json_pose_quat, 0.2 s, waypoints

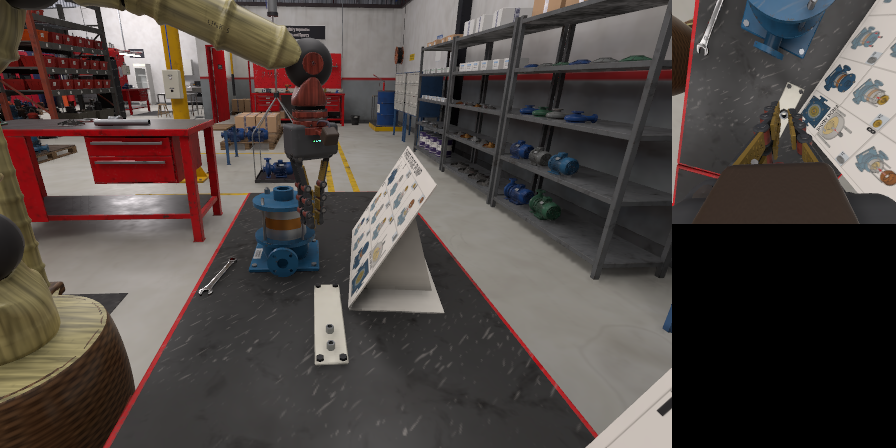R 592 84 183, 1 0 -100, 92 39 1, 12. Camera 552 -614 435, 11 93 -36, 99 -12 1
{"arm": {"position": [0.592, 0.084, 0.183], "rotation": [0.006, 0.553, 0.833, 0.003], "gripper": 0.012}}

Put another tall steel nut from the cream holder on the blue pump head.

{"arm": {"position": [0.578, 0.166, 0.225], "rotation": [0.005, 0.180, 0.984, 0.003], "gripper": 0.009}}
